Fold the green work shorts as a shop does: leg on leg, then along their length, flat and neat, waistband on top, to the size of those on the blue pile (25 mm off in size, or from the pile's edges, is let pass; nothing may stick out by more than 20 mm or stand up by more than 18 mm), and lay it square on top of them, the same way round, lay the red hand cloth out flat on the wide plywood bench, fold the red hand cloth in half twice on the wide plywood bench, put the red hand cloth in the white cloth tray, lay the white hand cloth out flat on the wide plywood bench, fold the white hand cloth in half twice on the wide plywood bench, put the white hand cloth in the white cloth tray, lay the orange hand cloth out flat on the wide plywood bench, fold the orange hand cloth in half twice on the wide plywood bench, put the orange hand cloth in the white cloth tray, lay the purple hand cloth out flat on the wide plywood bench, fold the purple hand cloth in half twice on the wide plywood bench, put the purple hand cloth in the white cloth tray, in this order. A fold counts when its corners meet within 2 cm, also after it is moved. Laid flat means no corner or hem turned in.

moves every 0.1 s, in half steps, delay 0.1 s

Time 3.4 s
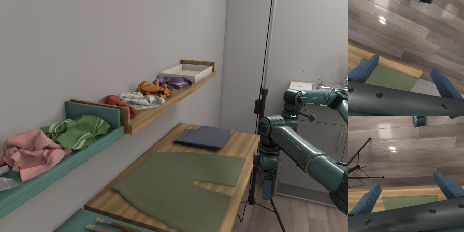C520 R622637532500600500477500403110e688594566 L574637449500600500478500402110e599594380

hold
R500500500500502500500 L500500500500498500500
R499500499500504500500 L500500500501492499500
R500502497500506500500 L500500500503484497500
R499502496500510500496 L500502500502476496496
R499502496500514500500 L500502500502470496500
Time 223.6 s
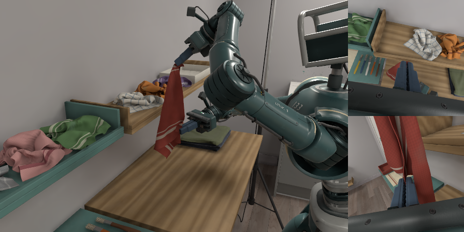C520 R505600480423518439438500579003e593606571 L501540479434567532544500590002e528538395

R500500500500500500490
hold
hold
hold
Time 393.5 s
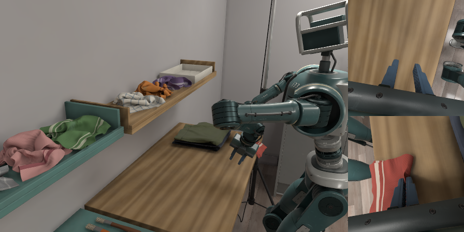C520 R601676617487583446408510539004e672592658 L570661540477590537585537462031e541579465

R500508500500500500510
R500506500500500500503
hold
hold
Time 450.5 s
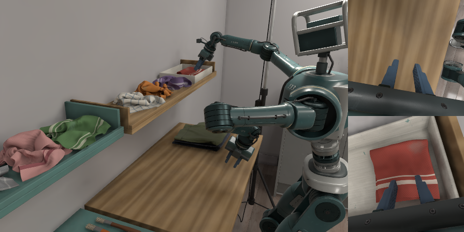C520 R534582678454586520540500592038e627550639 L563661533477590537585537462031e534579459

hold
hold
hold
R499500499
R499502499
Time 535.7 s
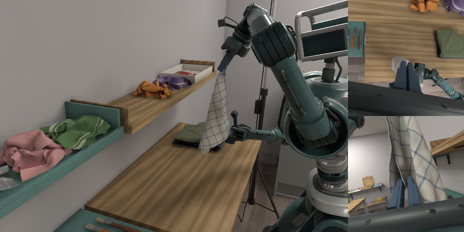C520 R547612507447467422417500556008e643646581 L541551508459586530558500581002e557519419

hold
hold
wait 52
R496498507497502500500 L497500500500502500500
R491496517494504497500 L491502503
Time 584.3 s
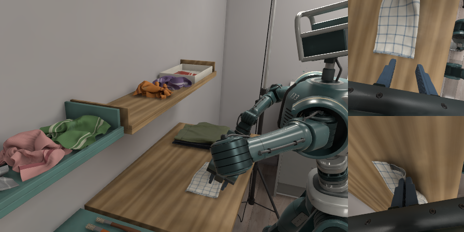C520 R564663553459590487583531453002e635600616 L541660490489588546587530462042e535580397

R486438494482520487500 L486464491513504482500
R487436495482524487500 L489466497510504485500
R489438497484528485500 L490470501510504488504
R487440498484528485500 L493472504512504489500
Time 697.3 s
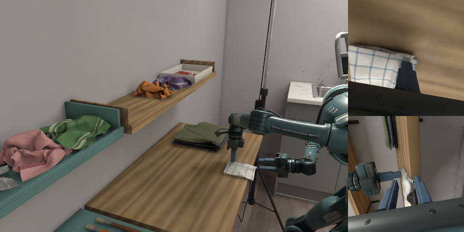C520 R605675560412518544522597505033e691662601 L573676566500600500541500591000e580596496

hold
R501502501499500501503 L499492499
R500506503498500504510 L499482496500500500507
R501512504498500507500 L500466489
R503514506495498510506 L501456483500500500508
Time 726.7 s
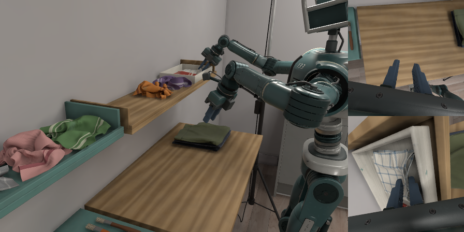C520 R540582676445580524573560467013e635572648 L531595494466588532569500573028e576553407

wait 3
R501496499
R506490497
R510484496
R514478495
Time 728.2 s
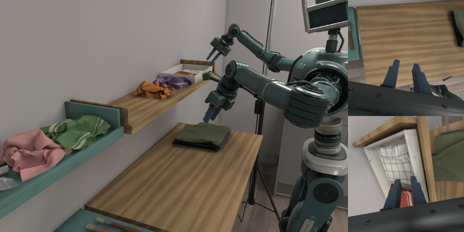C520 R552567668445580525573560467020e642567651 L531595494466588532569500573028e576553407

R501498499500500500503
hold
hold
hold
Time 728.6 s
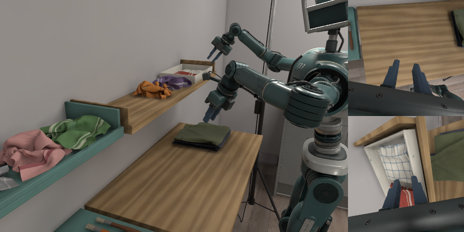C520 R552566668445580525573560467023e643567651 L531595494466588532569500573028e576553407

hold
R491500505
R483502514
R471504525
R462504533
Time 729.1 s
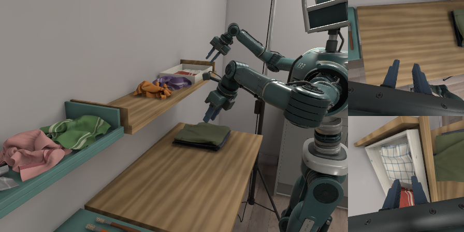C520 R550566670445580525573560467023e641566650 L531595494466588532569500573028e576553407

R461508537
R465510538
R472514534
R478516535500500500500
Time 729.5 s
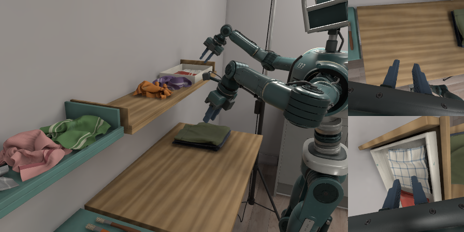C520 R542568678445580524573560467023e634564648 L531595494466588532569500573028e576553407

R486524535
R490530531
R495530524
R500520514
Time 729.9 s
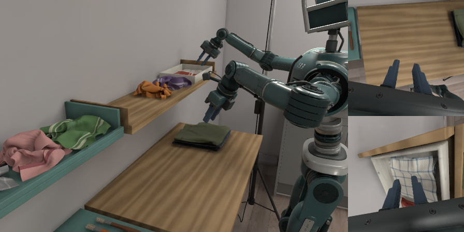C520 R539574685446580524573560467023e630564646 L531595494466588532569500573028e576553407

R501508507
hold
R500500500
hold
R500502500
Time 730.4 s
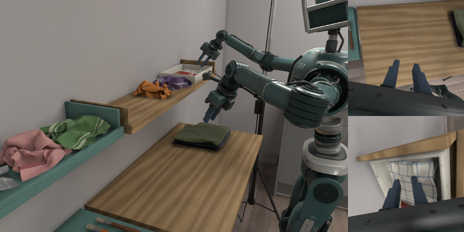C520 R539576686445580524573560467023e630565646 L531595494466588532569500573028e576553407

R500510500
R500520500
R500524500
R500522500501498501500
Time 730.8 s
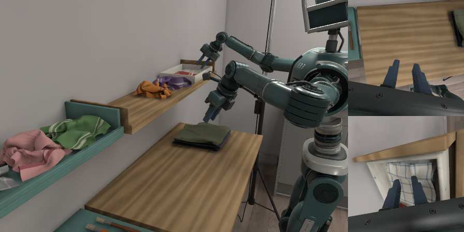C520 R539579686445580525573560467023e631566646 L531595494466588532569500573028e576553407

hold
R500504500500500500500
hold
hold
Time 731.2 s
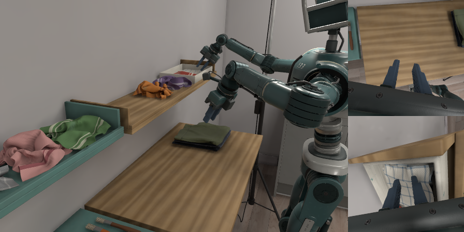C520 R539581687445580525573560468023e632568647 L531595494466588532569500573028e576553407

hold
R500502500
R500506500
R500508500
R500508500
R500508500
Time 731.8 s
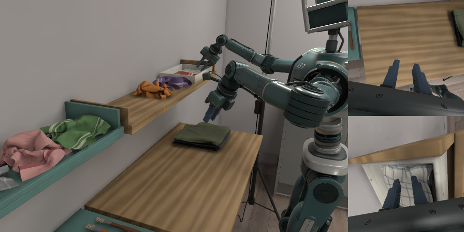C520 R539582686445580525573560468023e632569647 L531595494466588532569500573028e576553407

R500508500
R500508500
R500508500
R500500500
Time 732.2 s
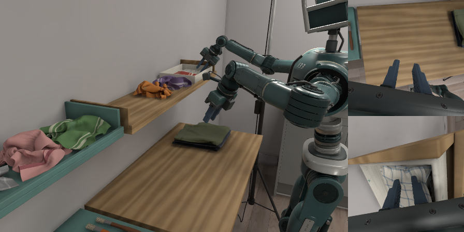C520 R539583686445580525573560468023e633569647 L531595494466588532569500573028e576553407

hold
hold
hold
hold
hold
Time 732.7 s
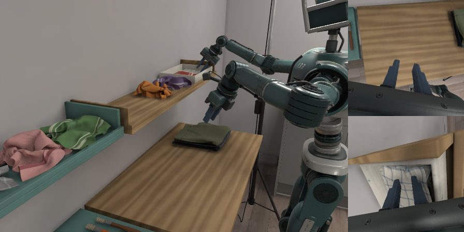C520 R539583686445580525573560468023e632569647 L531595494466588532569500573028e576553407

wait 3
R503502500
R506502503
R508502503
R508502503
R507502504
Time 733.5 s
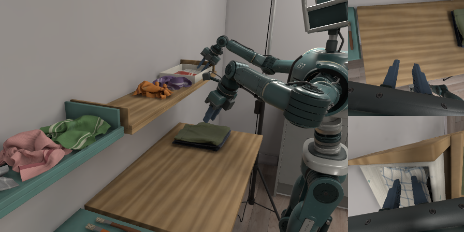C520 R540583687445580525573560468023e633570647 L531595494466588532569500573028e576553407

R506502503
R507502502
R507504502
R506502503
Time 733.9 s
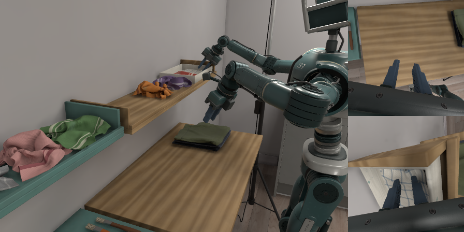C520 R541583687445580525573560468023e635570648 L531595494466588532569500573028e576553407

R507502504
R508502503
R507502502
R504502502
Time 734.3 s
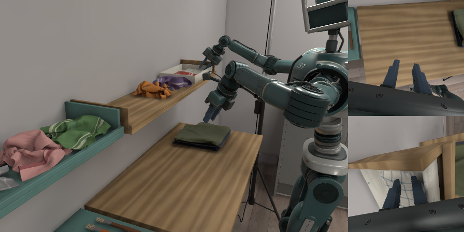C520 R543583687445580525573560468023e636570648 L531595494466588532569500573028e576553407

R501504501
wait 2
R500492500
R499484501
R496470498
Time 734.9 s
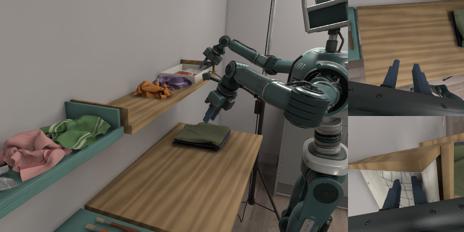C520 R543583688445580525573560468023e637570648 L531595494466588532569500573028e576553407

R492460494
R485458490
R478462485
R471466481500502500500
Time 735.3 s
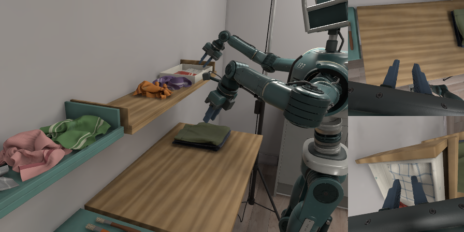C520 R542575687445580524573560468023e633566647 L531595494466588532569500573028e576553407

R468470478
R471478481500500500500
R479488487
R489496491
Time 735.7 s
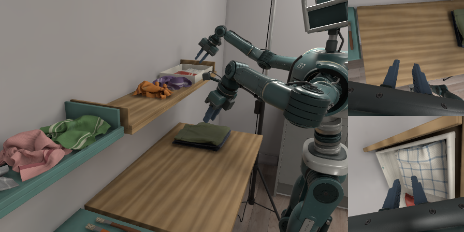C520 R535568682445580525573560467023e626561644 L531595494466588532569500573028e576553407

R497498497
hold
hold
R503496486503496500500
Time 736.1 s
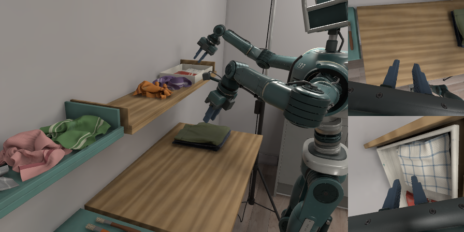C520 R534568681445580525573560467023e625561643 L531595494466588532569500573028e576553407

R505492468504490499500
R510484441509482497500
R515478420513476496500
R514478410516472496500
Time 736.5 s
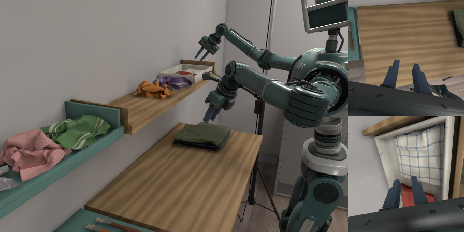C520 R535565671444579523576561478023e627562644 L531595495466588532569500573028e576553407

R511478410516470496500
R503482415514470495500 L500500500500502500500
R495486422514470495500 L499498501501504501500
R491488426516470496500 L491488508501508501500
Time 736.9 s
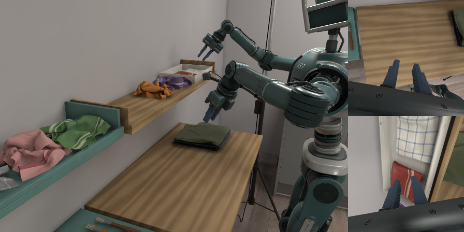C520 R537561652441578520580559503023e629564645 L531594495466588533570500572028e576553407

R488490432517470498503 L484480512501512501500
R487492436517470498500 L477470519503514503500
R488492437516470499500 L470462523504514502500
R488492440516470499500 L465456527504514502500
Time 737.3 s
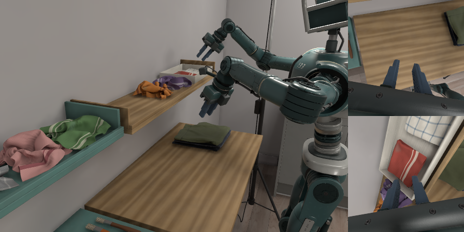C520 R535559637439577517578555529026e625563644 L527589498468587537576500565028e575551408

R486492442516470496500 L462452530503512503503
R485494446516470496500 L459454533503512503500
R483496444516470499500 L459458533503514503500
R482496446516472499500 L464466531503514503500
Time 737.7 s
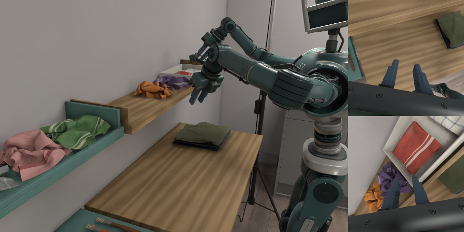C520 R531557624437577512570549553026e621561641 L519579504471586542582500557031e569545414

R479498446517470498500 L466472531504514502500e479476528
R478500450516470499500 L469478529504514502500e481476529
R478502450516472499500 L474482527503514503500
R478504450517470501500 L476486528504516502500
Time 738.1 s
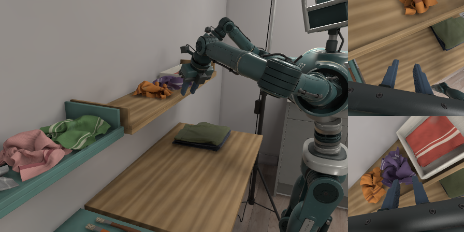C520 R527557613436576507556540573026e616560637 L511573511475584547588500548031e564539421

R479508451517470501500 L476486528504516502500
R479510451516472499500 L476486530504516502500
R479510451516472499500 L479488533504516502500
R478514450517470501500 L476492533503516503500
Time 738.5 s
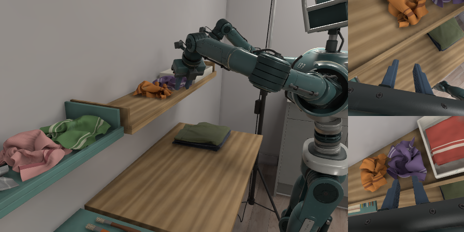C520 R522559602435576503538529588026e611559633 L506570518480583553593499536031e559537427

R476514448517470501500 L473492536503516503503
R475516447517470498500 L472496540504516502500
R472518444516470499500 L469498543504520502500
R462522445516472502500 L464502547504526502500
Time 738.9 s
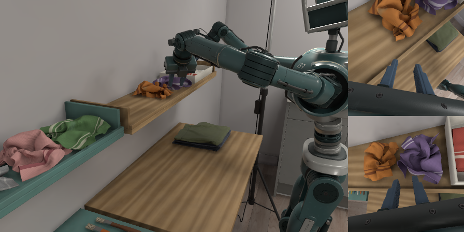C520 R516562590436577498516516597026e606559628 L500569526486581557597500524034e554536435

R451526447516472502500 L457506554504528502500
R442530450516470502500 L453510558503530500500
R439532453514472503500 L454512559503528500500
R452526466510480502500 L466512546503522500500
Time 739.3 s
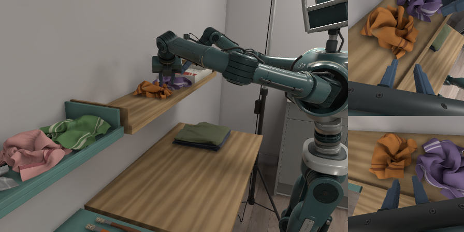C520 R505568578436576493494505600026e599559618 L491570538500580560600499501034e546539452

R470514479507488502500 L479508528503512500500
R488504490 L490502512501504501500
hold
hold
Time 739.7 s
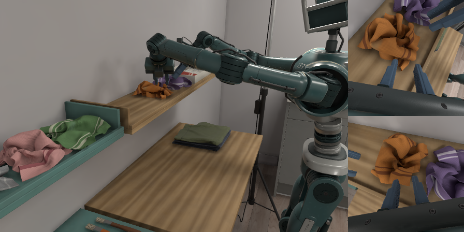C520 R499571574436576491486500599026e595558611 L487572544505579561600499493034e543541465

hold
hold
R500500500
L499498499
hold
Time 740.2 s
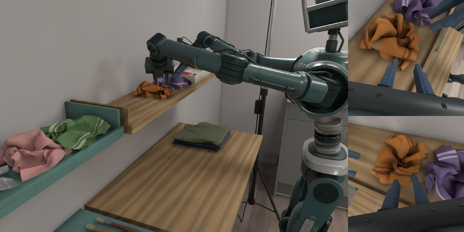C520 R499571574436576491486500599026e595559612 L487572544504579561600500493034e543541465

hold
hold
R496504498500498500500 L499504501500502500500
R493508496 L498510504501504501500
R486516491500496497500 L498520507503506500500
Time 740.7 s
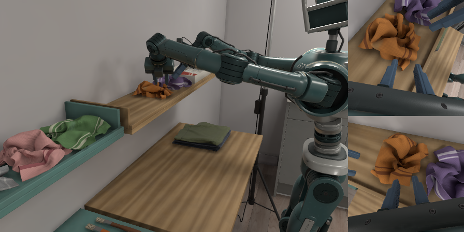C520 R499572574436576491486500599026e595559611 L487572544505579561600500492034e543542466

R482522490500492497500 L500526508503510500500
R482526490500492497500 L500530508501510499500
R485528492500492497500 L500530508501510499500
R488530493501494499500 L501530507
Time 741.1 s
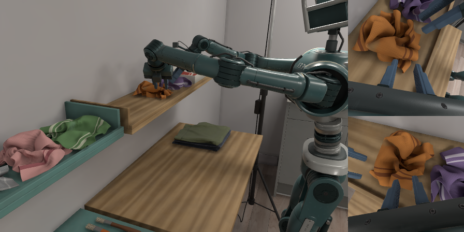C520 R495577572438578488481500598026e594560608 L486578545509578562599500485034e542545468

R489532494500496500500 L500528506501504501500
R492532494500496500500 L500528503
R494530497500496500500 L500526503
R496522498 L501520501
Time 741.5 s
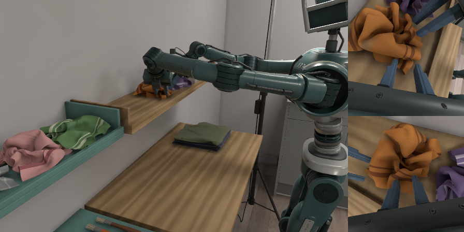C520 R493584571439578486477500597026e593563606 L486584547511577563598500482034e542548469

R497514500 L500512500
L500504500
hold
L500500500
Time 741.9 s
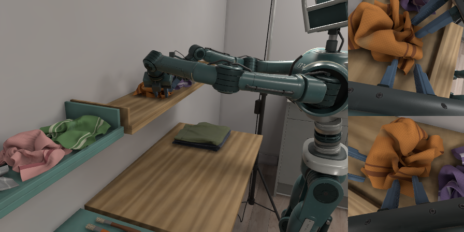C520 R492586570439578485476500597026e593565605 L487586547511577562598500482034e541550469

hold
R500502500
R500504500 L500502500
R500506500 L500506500
R500506500 L500508500
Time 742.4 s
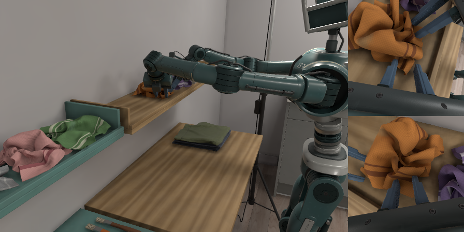C520 R492587571439578485476500597026e593565605 L487587547511577562598500482034e541550469

R500506500500500500497 L500506500500502500490
R500506500500500500508
R500508500
L500502500
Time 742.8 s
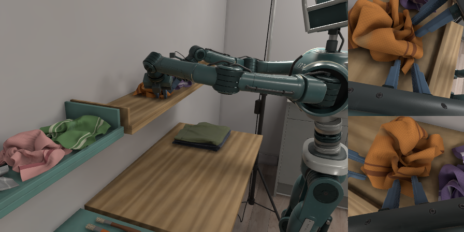C520 R493587570439578485476500597024e593565606 L487588547511577562598501482024e541550469

R499508501501500499494 L500504500499500499494
L499506499
L499508501
R500508500499500499497 L499510501
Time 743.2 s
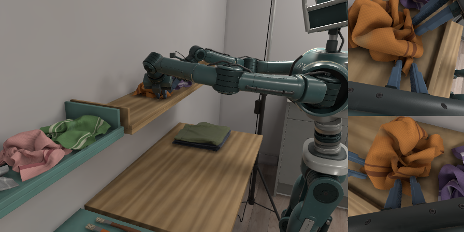C520 R492587571438577485476499597018e593565606 L487588547512578562598500482018e541551469

L499510501500500500497
L499510501500500500491
R499508501500500497495 L496510501499498501495
L493510501499498501500
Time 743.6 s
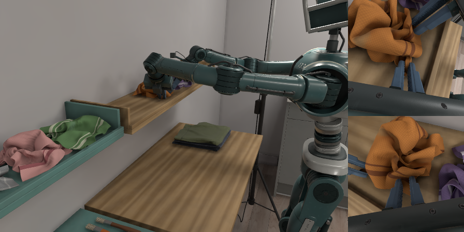C520 R493587570438577485476500597012e593566606 L487588546512577563598500481009e541551469

R496508501501500499497
L496512501500500500497
R497508500499500499504 L496510501
hold
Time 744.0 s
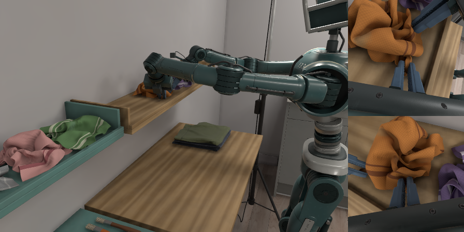C520 R493587570439577485476500597006e593565606 L488588546512577563598500481007e541551469

R496510501501500499495 L491510503499498501495
R496510501501500499495
hold
hold
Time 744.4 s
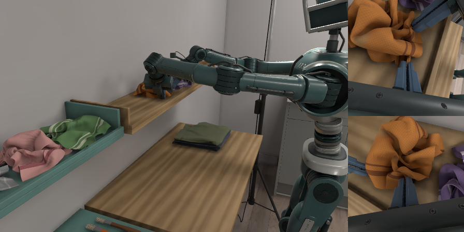C520 R493587570438577485476500597003e593566606 L487588546512577562598500482002e541551469

hold
hold
hold
hold
hold
hold
R496508501
hold
R496510501 L493512501
hold
L493510501
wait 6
L493512501
hold
hold
L493510501
hold
hold
hold
hold
hold
L493512501
hold
hold
L493510501
hold
hold
hold
hold
hold
L493512501
hold
hold
L493510501
hold
hold
hold
hold
hold
L493512501
hold
hold
L493510501
hold
hold
R496504501500500500500
hold
hold
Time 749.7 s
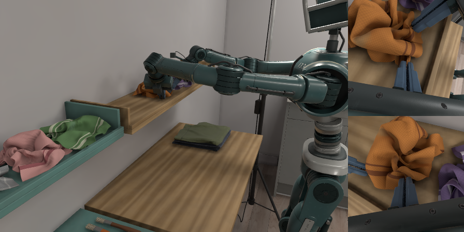C520 R493587571438577485476500597003e593566606 L487588546512577563598500482002e541551469

R497504500
R497502500
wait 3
R496504501500500500508
hold
hold
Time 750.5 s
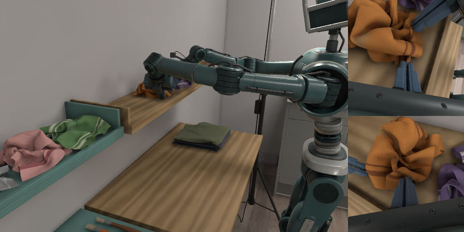C520 R493587571438577485476500597005e593566606 L487588546512577562598500482002e541551469

hold
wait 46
R497502500500500500495
R497502500500500500495
hold
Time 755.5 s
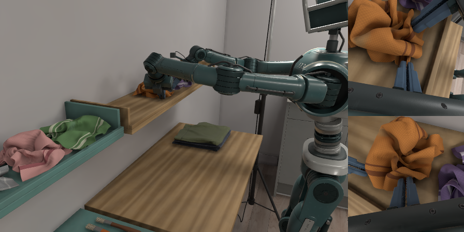C520 R493587570438577485476500597001e593566606 L487588546512577563598500482002e541551469

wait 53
R496504501500500497500
hold
R496504501
hold
